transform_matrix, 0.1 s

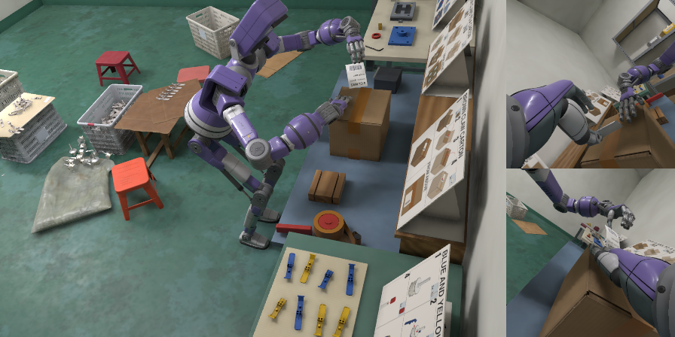R 493 -46 168, 3 34 -94, 8 94 34, 26, tips 55 104 74, 27 142 98, 5 148 108, -18 144 98. L 521 173 306, 27 -67 -69, -24 65 -72, 47, tips 15 -15 124, 21 -77 125, 4 -77 125, -12 -78 121. Base. Camera 856 -1526 1326, -35 65 -67, 93 35 -14
right matrix: -0.996 0.083 0.029 0.493 0.088 0.935 0.343 -0.046 0.001 0.344 -0.939 0.168; gripper: 0.026; thumb: 0.055 0.104 0.074; index: 0.027 0.142 0.098; middle: 0.005 0.148 0.108; ring: -0.018 0.144 0.098
left matrix: -0.930 -0.243 0.275 0.521 -0.366 0.650 -0.666 0.173 -0.016 -0.720 -0.693 0.306; gripper: 0.047; thumb: 0.015 -0.015 0.124; index: 0.021 -0.077 0.125; middle: 0.004 -0.077 0.125; ring: -0.012 -0.078 0.121
base: 0.000 0.000 0.000

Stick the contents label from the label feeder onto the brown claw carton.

right matrix: -0.996 0.083 0.029 0.493 0.088 0.937 0.338 -0.039 0.001 0.339 -0.941 0.158; gripper: 0.029; thumb: 0.055 0.104 0.075; middle: 0.004 0.153 0.102; ring: -0.018 0.145 0.097
left matrix: -0.930 -0.243 0.274 0.521 -0.367 0.649 -0.666 0.173 -0.016 -0.720 -0.693 0.306; thumb: 0.015 -0.016 0.124
base: 0.000 0.000 -0.001
